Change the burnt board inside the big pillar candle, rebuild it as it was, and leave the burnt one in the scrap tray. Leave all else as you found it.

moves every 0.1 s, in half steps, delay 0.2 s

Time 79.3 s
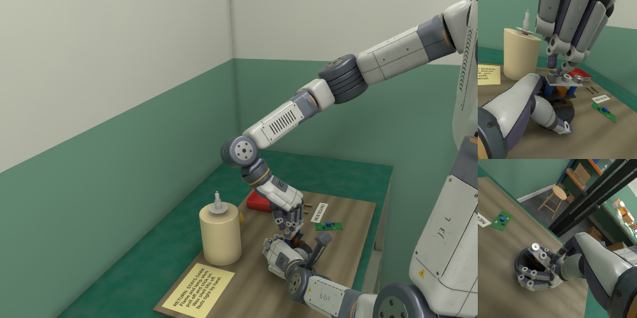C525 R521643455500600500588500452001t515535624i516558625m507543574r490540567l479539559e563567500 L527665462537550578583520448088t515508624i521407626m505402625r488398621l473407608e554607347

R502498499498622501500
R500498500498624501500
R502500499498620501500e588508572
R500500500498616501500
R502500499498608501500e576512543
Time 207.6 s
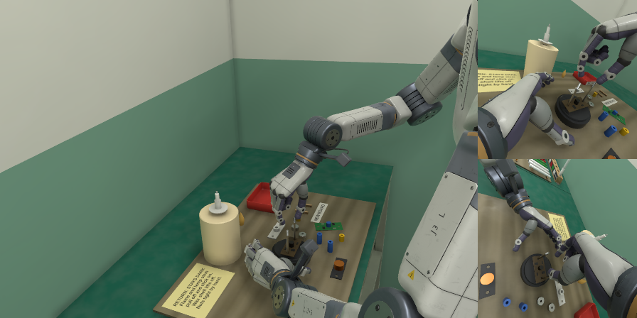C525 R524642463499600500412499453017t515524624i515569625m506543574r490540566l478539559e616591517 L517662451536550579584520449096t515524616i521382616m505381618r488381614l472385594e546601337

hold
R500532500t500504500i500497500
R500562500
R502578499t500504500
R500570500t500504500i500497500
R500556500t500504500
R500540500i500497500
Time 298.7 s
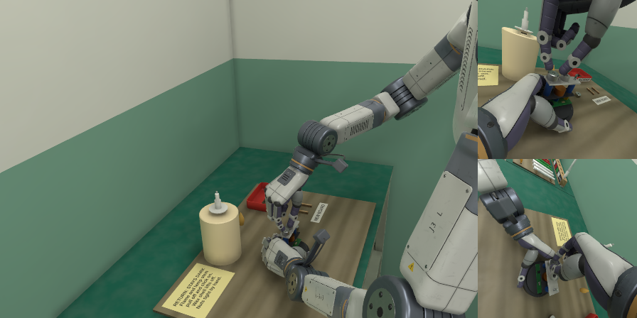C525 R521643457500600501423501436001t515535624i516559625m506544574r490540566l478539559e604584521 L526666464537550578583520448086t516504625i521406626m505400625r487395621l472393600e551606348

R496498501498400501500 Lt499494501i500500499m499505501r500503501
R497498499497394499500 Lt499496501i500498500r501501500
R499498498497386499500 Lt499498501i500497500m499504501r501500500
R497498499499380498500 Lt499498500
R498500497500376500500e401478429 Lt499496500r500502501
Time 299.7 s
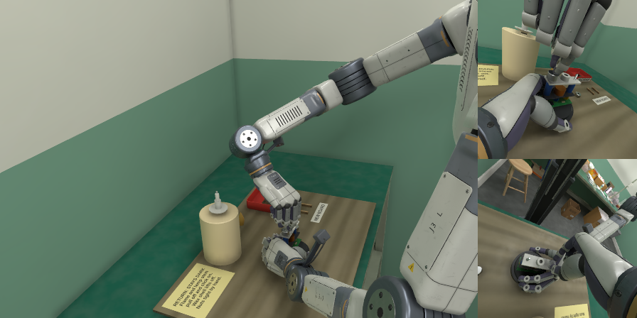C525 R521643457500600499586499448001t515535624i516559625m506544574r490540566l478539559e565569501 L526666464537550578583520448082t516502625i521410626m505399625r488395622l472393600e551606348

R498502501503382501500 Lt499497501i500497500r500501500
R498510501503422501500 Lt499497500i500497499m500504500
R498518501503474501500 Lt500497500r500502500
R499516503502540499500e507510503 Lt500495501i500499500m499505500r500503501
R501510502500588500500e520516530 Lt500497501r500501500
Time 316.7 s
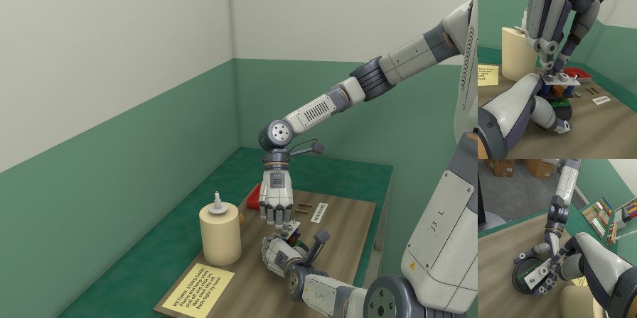C525 R520644456500600500475500403000t515535625i516557625m506544574r490540566l478539559e589574521 L526665464537550578583520448086t516504624i521404625m504401625r487396621l472393600e551606348

R501512504500594500500e562538500
R501514502500594500500i499505502
R501514502500598500500i499506501
R501514502502608499500i499507501
R499512503502618499500
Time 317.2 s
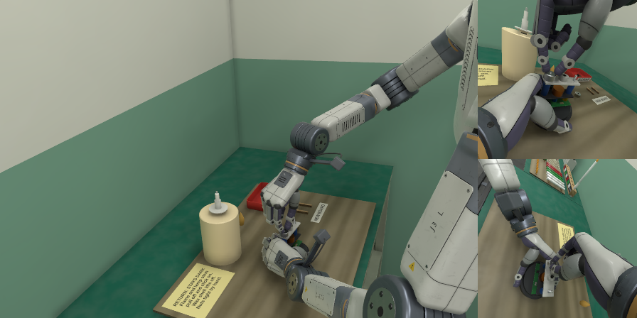C525 R520644456500600499414499449000t515535625i516556625m506544574r490540566l478539559e604585520 L526665464537550578583520448086t516504624i521404625m504401625r487396621l472393600e551606348

R499512503502624499500i498508502
R499512503500626500500
R499512503500626500500i498509502e492562367
R499512503502626499500t501501499i498510502e473544364
R499512503502628499500e459528364
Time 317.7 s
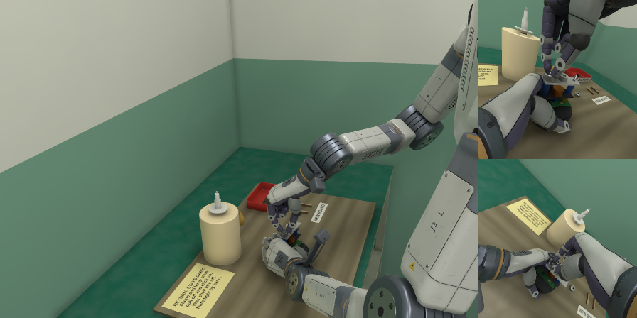C525 R520644456500600499411500545000t515535625i516556625m506544574r490540566l478539559e609604494 L526665464537550578583520448086t516504624i521404625m504401625r487396621l472393600e551606348

R499508503502614499500i498511503
R501498504502572499500
R499486503503530501500i500499500
Rt502500501i501494499
R499494503t500500501i501493499 Lr500501500
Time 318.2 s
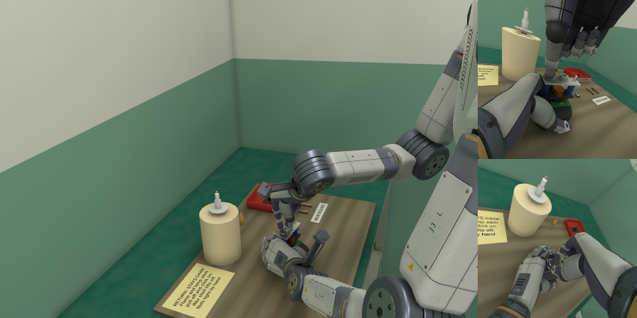C525 R520644456500600500464500593004t515535624i515566627m506544574r490540566l478539559e602608471 L526666464537550578583520448085t516504624i521404625m505402625r487396621l472393600e551606348

Ri501495499
hold
R500500500500498500500t500498500i500501499 Lr500501500
R500498500500472500500t500489500i499511500
R500498500500436500500t500489500i499511500
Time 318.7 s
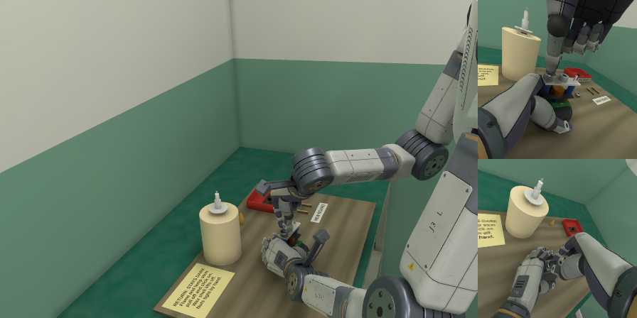C525 R520643456500600500464500593001t515535625i516558626m506544574r490540566l478539559e602608471 L526666464537550578583520448085t516504624i521404625m505402625r487397621l472393600e551606348

R500498500500408500500e536490598 Lt499498500m499502500r500501500
R500498500500400500500
R499498498498400501500
R499498498498398501500e521458613 Lr500502501
R499498498498398501500
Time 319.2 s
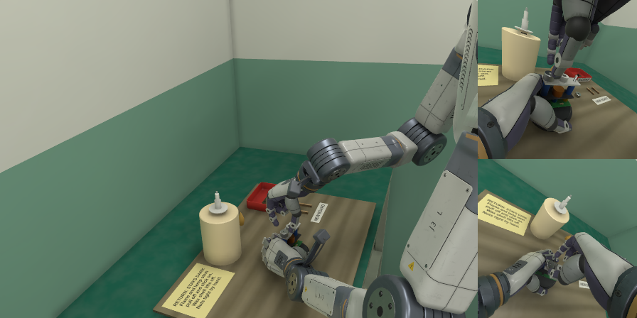C525 R520643456500600501413500550017t515524625i515569626m506544574r490540566l478539559e609605492 L526666464537550578583520448085t515503624i521404625m504402625r487397621l472393600e551606348

R498496501500398500500 Lr500501500
R498498501497426499500 Lt500498501r501500500
R498498501497464499500
Lr500501500
Li500501500
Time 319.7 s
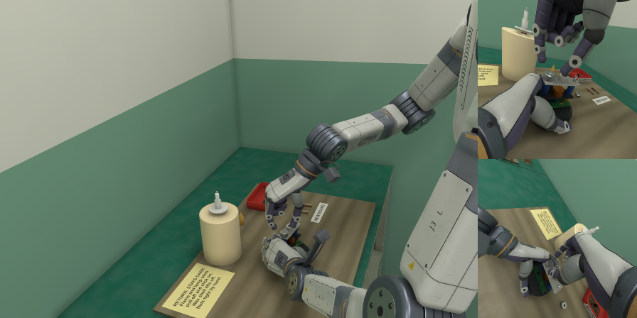C525 R519642456500600500401500485017t515524625i515569626m506544574r490540566l478539559e609594512 L526666464537550578583520448084t515503625i521404625m504402624r488397621l472393600e551606348

hold
hold
hold
R499512498500498500500t500506500i500494500
R499522498
R499524498t500506500i500494500
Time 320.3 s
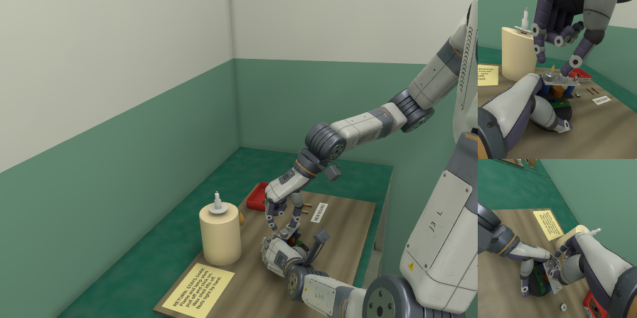C525 R519643456500600500401500484016t515525625i515568626m506544574r490540566l478539559e609594512 L526666464537550578583520448084t516503625i521405625m504402625r487397621l472393600e551606348

R498516501t500505500i501494500
R500508500t499500500i501494500
Ri501494500
Rt501510497i501491497
R500502500500506500500t503525491i504478490m500500497r500501498l501501498
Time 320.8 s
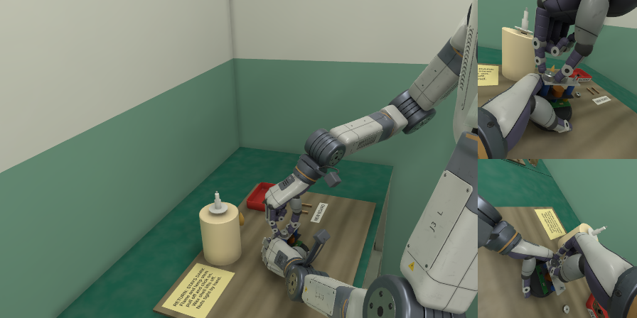C525 R519646456500600500401500483009t515529625i516561626m506544574r490540566l478539559e609595511 L526666464537550578583520448085t516503625i521405625m504402625r487397621l472393600e551606348

R500502500500534500500t505538483i507467481r500500497
R500502500500568500500t505539481i506464479m500500497l501500497e510542439
R500500500500588500500m500500497r500500497l500500497 Lr500502501
R498500501501588502500t509538481m500500497r500500497
R499500503501558502500m500500497r500500497l500500498 Lr500501500
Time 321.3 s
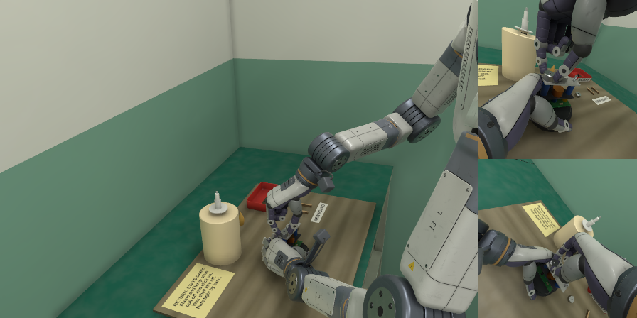C525 R519646456500600500402500520005t512531624i516559625m506544571r490540563l479539556e611601501 L526666464537550578583520448084t516503625i521405625m504402625r487397621l472393600e551606348

R499502503502526499500m500500497r500500497l501501498
R499502503
Rt507532484i506471483m500500497r500501497l500501498 Lm500502501
Rt506532484m500500497l500500498 Lr500502501
R503510501500512500500l500501498
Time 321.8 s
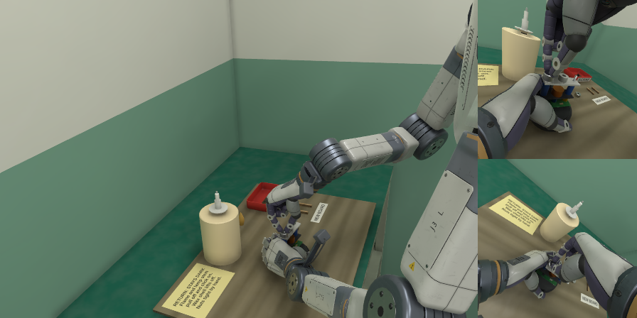C525 R519645456500600500411500545000t513536623i517554624m506544566r491540559l479541553e610605492 L526666464537550578583520448085t516503625i521405625m504402625r487397621l472393600e551606348

R503510501500534500500i506471482m500501498r499501499l500501499 Lt499498500
R503510501500538500500 Lr500501500
R503510501501524497500
Rm500500499r500502499l500500499
hold
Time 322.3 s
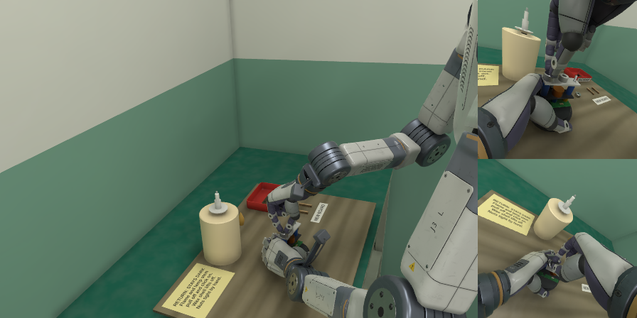C525 R519645456499600500422499562000t512537623i517554624m506545563r490541557l478542551e609607486 L526665464537550578583520448085t515504624i521405625m505402625r487397621l472393600e551606348

hold
R500510500500522500500e491504482
R500510500500540500500
R502510499501536497500
R500510500501516497500
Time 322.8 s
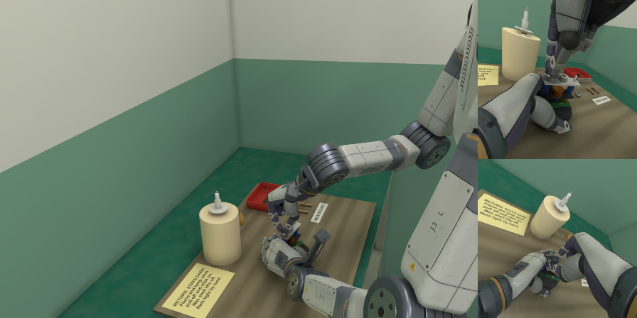C525 R519645456499600500431499573000t512537623i517554624m506545563r490543556l478542551e607608482 L526666464537550578583520448085t515504624i521405625m505402625r487397621l472393600e551606348

hold
hold
R500510500500520500500
R500510500500538500500
R502510499499532498500
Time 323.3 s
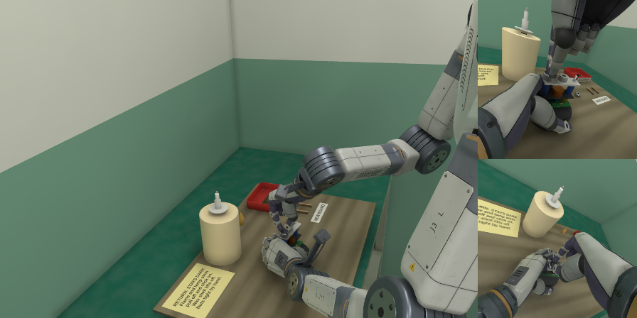C525 R519645456499600500440499580000t512537623i517554624m506545563r490543556l478542551e606608478 L526666464537550578583520448085t515504624i521405625m505402625r487397621l472393600e551606348

R499510498501514497500
hold
hold
hold
Rt506529486i505474485m500500501r500500501l500500501
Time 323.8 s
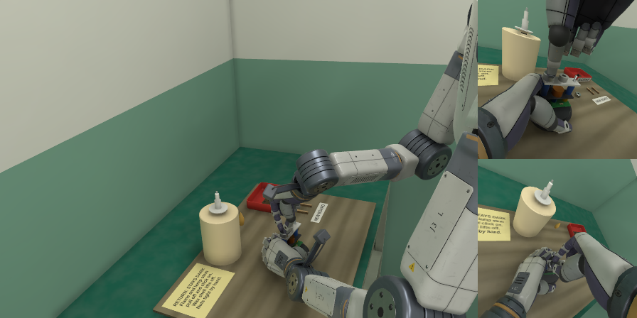C525 R519645456500600501453499588000t512537623i517554624m506545563r490543556l478542551e604608473 L526665464537550578583520448086t515505624i521405625m505402625r487397621l472393600e551606348

R500508500t505514494i502489494m500501503r500499502l501498502
Rt503496501i499507501m500499508r500499505l501498504
R500508500500490500500t503489502i498514502m500499509r500498505l500498505
R500506500500452500500t503487502i498515502m500499507r500499504l500499504
R500508500499410498500t503486502i498512501m500499504e535486601
R500508500499382498500t503485502i500503500m500500502r500500502l501500502e536470632
R501506502500376500500t502489501r500500502e527456640
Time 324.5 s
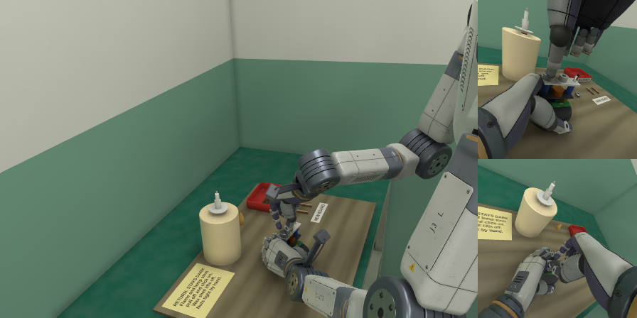C525 R519645456499600501438499578007t514533623i515567625m506544572r490541562l478539556e607608482 L526665464537550578583520448086t515505624i521405625m505402625r487397621l472393600e551606348

R500500500498374501500t500500501i500498500r500500502l500500502
R502498499498382501500t499504500r500500502l500500502
R500496500498422501500t499506500
R500498500498464501500
Rt499502500r500499501
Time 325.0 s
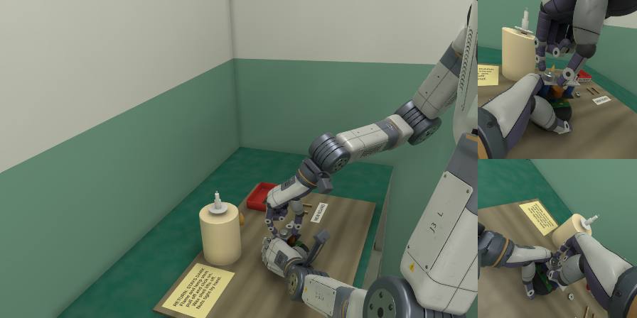C525 R519646456500600501400500492018t516523625i515568625m507544574r490541565l478539559e610596510 L526666464537550578583520448086t515505624i521405625m505402625r487397621l472393600e551606348

hold
hold
R497502499500502500500t500505500i500495500
R496504498500504500500t500506500
Ri500495500
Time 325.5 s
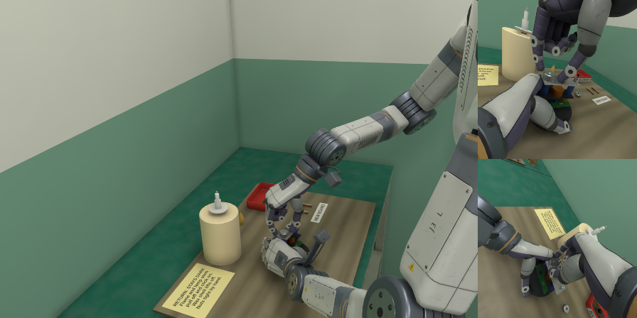C525 R519646456500600500401500484014t515527625i515567625m507544574r490540566l479539559e610595511 L526666464537550578583520448086t515505624i521405625m505402625r487397621l472393600e551606348

Rt500500499i500495500
Rt500500499i500495500
Rt500502500i500499500
Rt502519495i503485494m500500499r500500499l500500499
R498500501500504500500t504534486i506471485m500500497r500500497l501500497
R498500501500524500500t506544477i508461477
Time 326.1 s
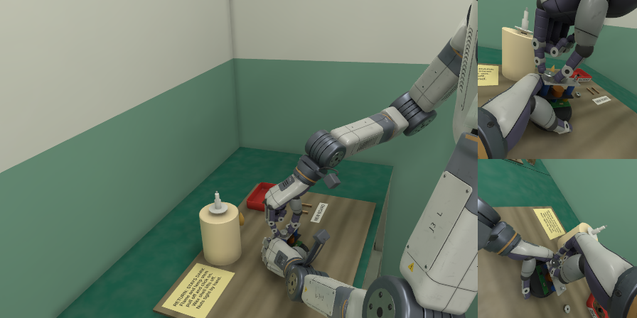C525 R519646456500600500401500485009t515529625i515561626m507544574r490540566l479539559e610596510 L526666464537550578583520448086t515505624i521405625m505402625r487397621l472393600e551606348

R498500501500544500500i508462477m500500497r500500497l501501497
R500500500500558500500m500500497r500500497l501501497e507534445
R500500500500558500500m500500497
R498500501500540500500t510541477m500500497r500500497l500500498
hold
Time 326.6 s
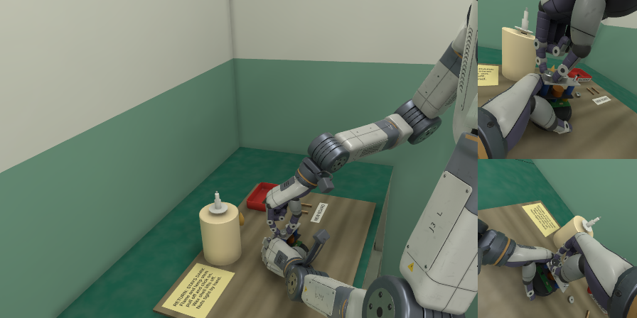C525 R519646456500600500401500515005t511532624i516560625m507544570r490540561l479540555e611602500 L526665464537550578583520448086t515504624i521405625m505402625r487397621l472393600e551606348

R499500503t513541478m500500497r500501497l500500498
hold
R501506502502500499500t510537481i507466480m500500497l500501498
Rt509536480i507466479m500500497r499501498
hold
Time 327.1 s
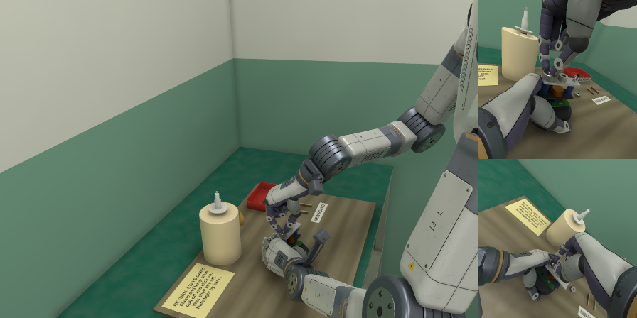C525 R519645456499600500404499527000t512538622i517555623m507544566r491541558l479540552e611603498 L526666464537550578583520448085t515504624i521405625m505402625r487396621l472393600e551606348

hold
R503512501499522498500t509537479m500501499r500502499l500501500
R503512501499542498500
R504512499499536498500
R502512499502516499500
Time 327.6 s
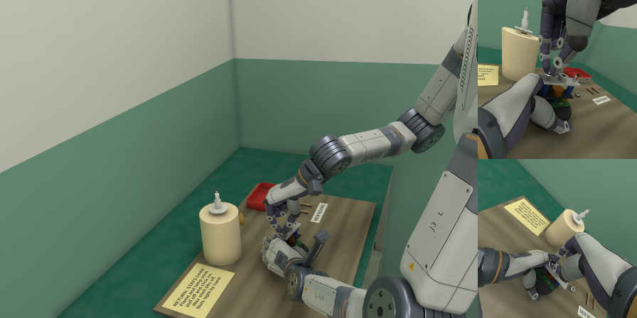C525 R519645456499600500407499536000t512537623i517554624m507545563r490543556l478541551e610605494 L526666464537550578583520448086t515504624i521405625m505402625r487396621l472393600e551606348

hold
hold
R503512501499522498500e496506479
R503512501499542498500e491512458
R502512499499538498500
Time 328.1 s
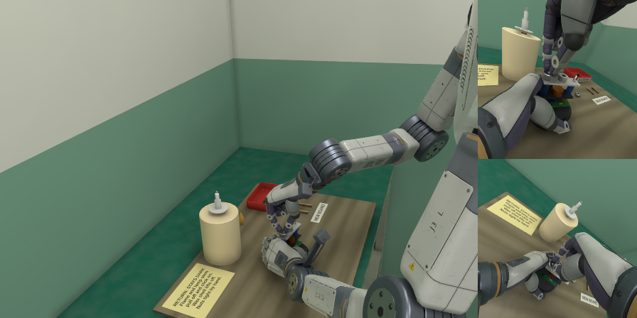C525 R519645456499600501412499547000t512538623i517554624m507545562r490543556l478542551e610606490 L526666464537550578583520448085t515504624i521405625m505402625r487396621l472393600e551606348

hold
hold
hold
R502512499501522497500
R502512499501542497500
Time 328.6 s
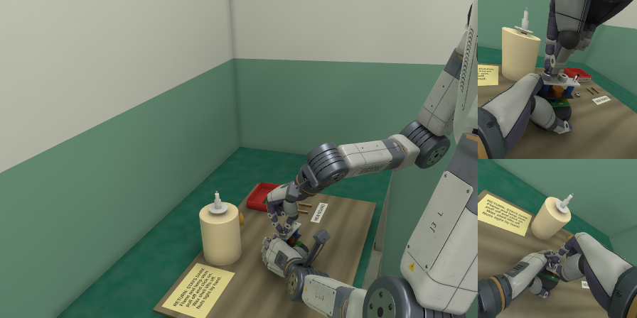C525 R519645456499600500423499564000t510538622i517554624m507545562r490543556l478542551e608607485 L526666464537550578583520448085t515504624i521405625m505402625r487396621l472393600e551606348

R502512499501536497500
hold
R503512501499502498500
hold
hold
